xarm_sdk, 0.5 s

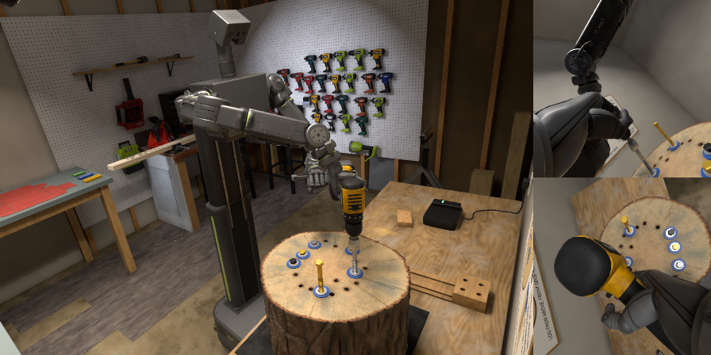R 708 -119 1163, 82 42 -39, -19 -44 -88, 7, tips 28 26 95, 20 55 85, 4 36 74, -8 29 69, -25 42 67. L 539 -114 1112, 55 -61 -57, -38 42 -82, 0, tips 29 -55 86, 17 -35 54, 5 -34 54, -8 -32 49, -18 -32 46. Base. Camera 1113 -818 1566, -69 62 -38, 70 71 -12
right.set_servo_cartesian([708.1, -118.8, 1162.7, -113.8, -16.4, -55.4])
right.set_gripper_position(79)
right.move_thumb(28.1, 25.5, 94.5)
right.move_index(20.0, 55.1, 85.2)
right.move_middle(4.2, 36.1, 74.5)
right.move_ring(-7.8, 29.0, 69.2)
right.move_little(-25.2, 42.2, 67.3)
left.set_servo_cartesian([539.4, -113.5, 1111.8, -124.5, 0.1, -138.3])
left.set_gripper_position(0)
left.move_thumb(29.0, -54.7, 85.8)
left.move_index(17.3, -35.0, 53.6)
left.move_middle(4.9, -33.6, 54.0)
left.move_ring(-8.3, -31.9, 49.3)
left.move_little(-18.5, -31.8, 45.8)
base.move(0.0, 0.0, 0.0)

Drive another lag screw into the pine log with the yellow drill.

right.set_servo_cartesian([708.0, -125.7, 1145.8, -114.0, -14.4, -55.6])
right.set_gripper_position(0)
right.move_thumb(24.9, 69.2, 72.9)
right.move_index(14.5, 38.4, 43.2)
right.move_middle(2.4, 37.5, 41.7)
right.move_ring(-8.8, 36.0, 37.2)
right.move_little(-18.0, 35.5, 37.4)
left.set_servo_cartesian([542.5, -115.0, 1101.8, -124.8, -0.1, -138.4])
left.move_thumb(28.6, -55.2, 85.6)
left.move_index(17.4, -34.9, 53.6)
left.move_middle(4.9, -33.7, 53.9)
left.move_ring(-8.3, -31.8, 49.7)
left.move_little(-17.5, -31.8, 45.8)
base.move(0.1, -0.1, 0.0)
